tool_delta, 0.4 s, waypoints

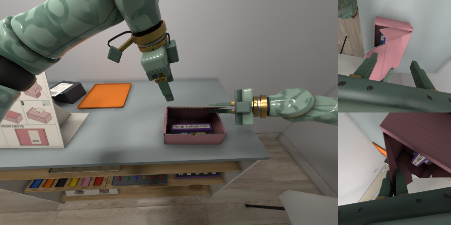R 161 285 313, -83 40 39, 3 73 -69, 8. L 1 180 291, 28 95 15, 1 -16 99, 73. Base. Head 3 44. Camera 408, 0 70 71, 100 0 0

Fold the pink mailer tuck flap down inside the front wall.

R501501499500500500493 L433510521499500500515 B500500500
